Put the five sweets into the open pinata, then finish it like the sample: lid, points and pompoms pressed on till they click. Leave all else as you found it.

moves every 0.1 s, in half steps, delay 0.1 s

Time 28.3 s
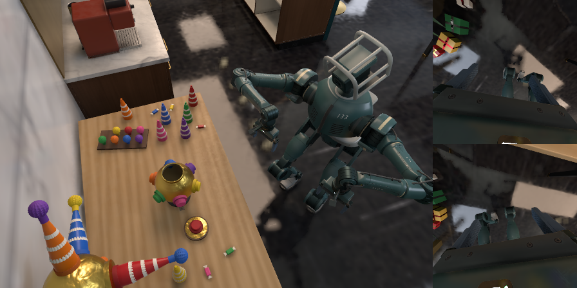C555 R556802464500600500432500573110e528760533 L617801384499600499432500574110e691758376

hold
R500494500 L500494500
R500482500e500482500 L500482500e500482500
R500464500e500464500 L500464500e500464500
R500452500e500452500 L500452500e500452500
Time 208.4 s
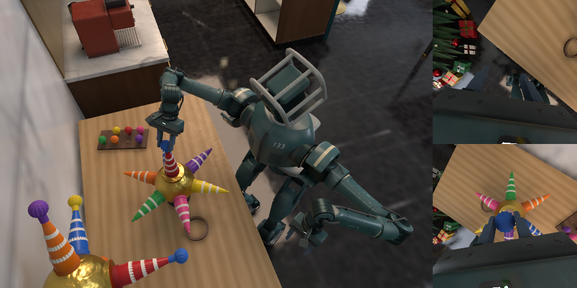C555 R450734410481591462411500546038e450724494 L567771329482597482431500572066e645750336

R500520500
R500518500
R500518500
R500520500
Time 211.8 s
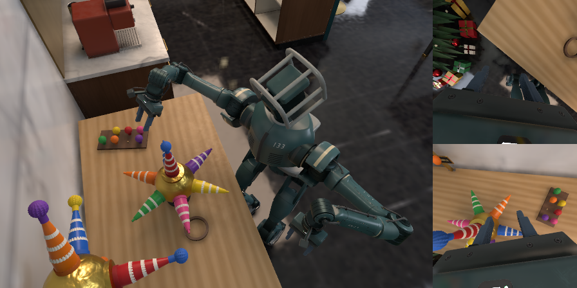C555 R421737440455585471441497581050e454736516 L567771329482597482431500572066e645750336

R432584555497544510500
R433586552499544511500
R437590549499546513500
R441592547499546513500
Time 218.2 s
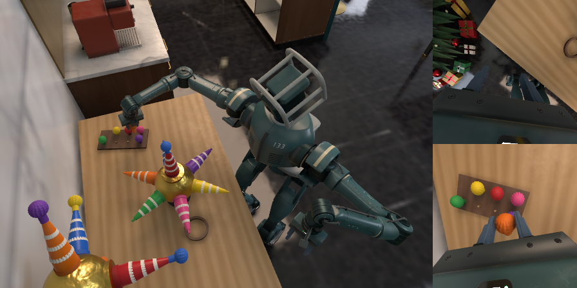C555 R390803492483597518588507547038e459753529 L567771329482597482431500572066e645750336

R565492491464524463500
R566490489465524464500
R566490489466524462500
R569490489469526462500
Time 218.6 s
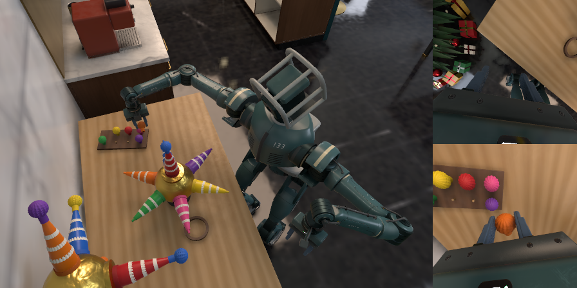C555 R404801491509599493595493532038e463753534 L567771329482597482431500572066e645750336

R570490487470526460500
R572490486471524458500
R572490486471524458500e529514526 Le501500498
R575488485474524457500
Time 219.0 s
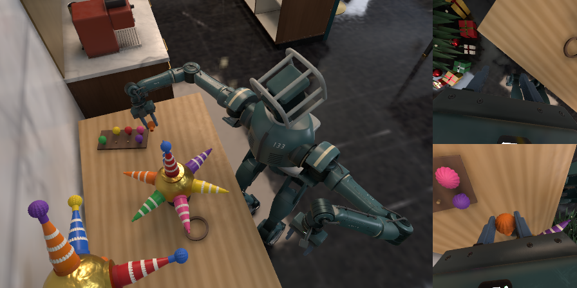C555 R418799488533589469594471519038e468754539 L567771329482597482431500572066e645750336

R578488485476524457500
R581488484477524455500
R582490482478524453500
R584490481480524454500
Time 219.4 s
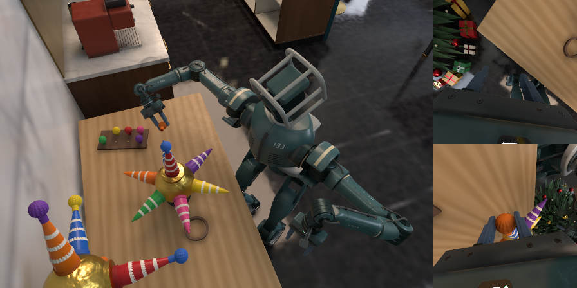C555 R434797485551569448583446510038e476757545 L567771329482597482431500572066e645750336

R589492482481524452500e556512532
R593492479484522452500e564514532
R596494477484522452500
R602498475488520452500
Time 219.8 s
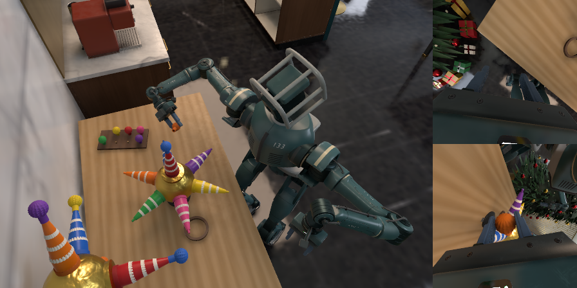C555 R453795482560541431561421506038e487759552 L567771329482597482431500572066e645750336

R607502474491520451500
R607504469494520455500
R607508467496520459500
R605514466499518462500e572490516
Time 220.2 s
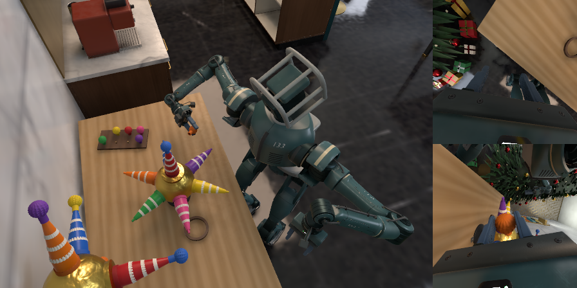C555 R474795476559515420532405505038e502758557 L567771329482597482431500572066e645749336

R603518465501518466500e566490510
R593524463502518471500e543478506
R581526463504516477500e506460501
R558526471505512487500e481464496
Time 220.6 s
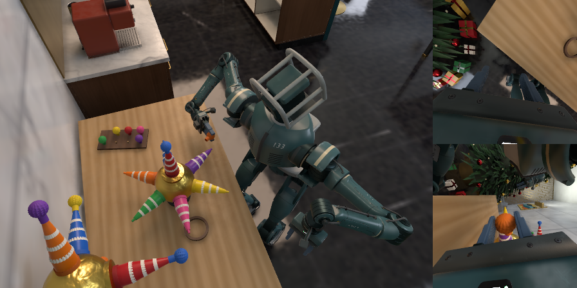C555 R495798469549501413507400503038e514755559 L567771329481597482431500572066e645750336

R536520481504506493500e482478499
R516510493
R505504499501500498500
hold
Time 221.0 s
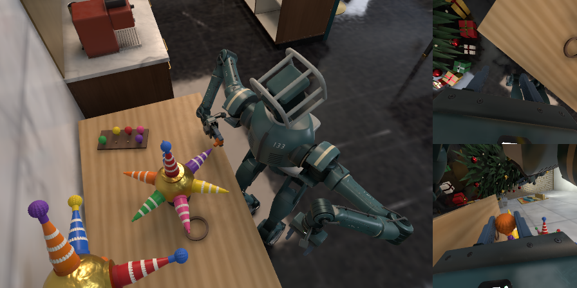C555 R504802464544499410500400501038e512751559 L567771329482597482431500572066e645750336

hold
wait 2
R498500496499500502500
R493500492498498503500
R488500489496496502500
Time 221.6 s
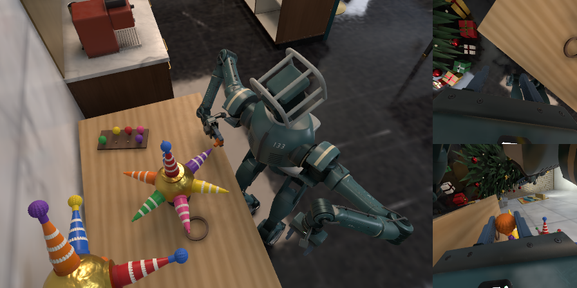C555 R504802464544500410500400500038e511751559 L567771329482597482431500572066e645750336

R485500487495496504500
R488500489
R493500492
R498500496499500502500
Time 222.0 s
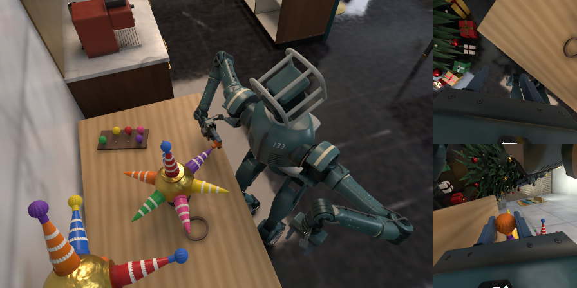C555 R501802462546498411502400503038e507754558 L567771329482597482431500572066e645750336

hold
hold
hold
R498500499501498498500
R495500497501496498500
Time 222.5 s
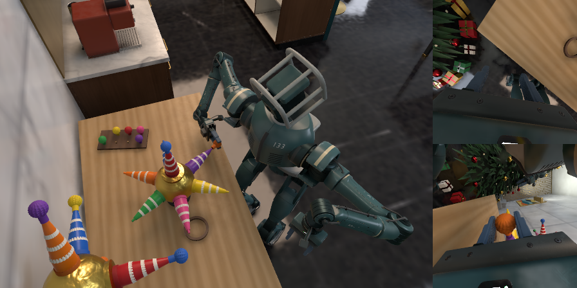C555 R501802461546498411503400503038e507754558 L567771329482597482431500572066e645750336

R494500494
R492500493500498500500
R494500494
R494500494
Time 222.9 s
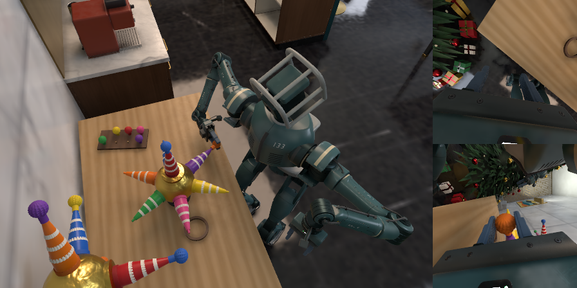C555 R500802460548498412502400503038e504754558 L567771329482597482431500572066e645750336

hold
hold
hold
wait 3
R502500501
